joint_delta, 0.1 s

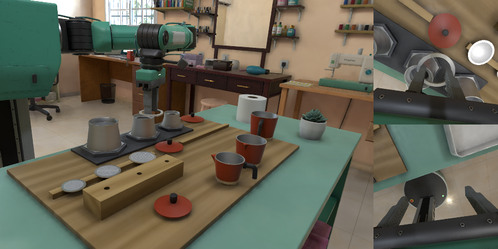R joints 109 52 -81 133 -65 100 -97, 380 -197 267, 1 0 -100, 0 -100 0, 110. L joints 98 67 -96 126 -87 89 -90, 455 308 127, 0 0 -100, 53 -85 0, 37. Torso joints 594. Base. Camera 1099 -144 337, -69 65 -31, 67 74 6

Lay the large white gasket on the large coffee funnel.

R499501499501498499500500 L501435514522515499587503 T502 B500500500
